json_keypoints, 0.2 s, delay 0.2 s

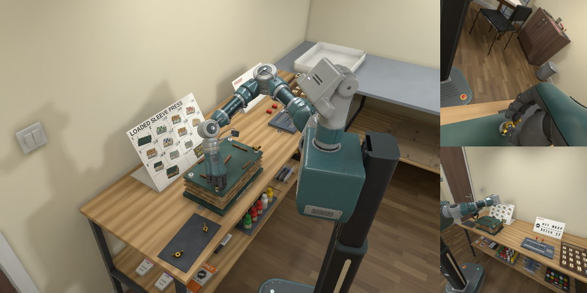R 393 -92 149, -1 0 -100, -49 87 0, 11, tips 10 36 123, 23 60 126, 7 63 126, -10 40 65, -22 39 58. Base. Camera 157 810 1062, 20 -76 -61, -97 -25 0
{"arm": {"points": [393.6, -92.4, 269.5, 400.4, -105.8, 149.4, 385.5, -79.0, 149.5], "thumb": [10.0, 35.6, 122.5], "index": [23.5, 59.9, 125.7], "middle": [7.0, 62.7, 126.0], "ring": [-9.8, 40.0, 64.6], "little": [-21.6, 39.3, 58.0]}, "base": [0.0, 0.0, 0.000]}

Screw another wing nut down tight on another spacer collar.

{"arm": {"points": [393.1, -92.2, 268.6, 394.1, -107.7, 148.5, 392.3, -75.8, 148.7], "thumb": [14.9, 33.4, 123.5], "middle": [6.8, 60.1, 125.6], "ring": [-9.9, 39.9, 64.6], "little": [-21.1, 39.7, 57.5]}, "base": [-0.1, -0.1, 0.000]}
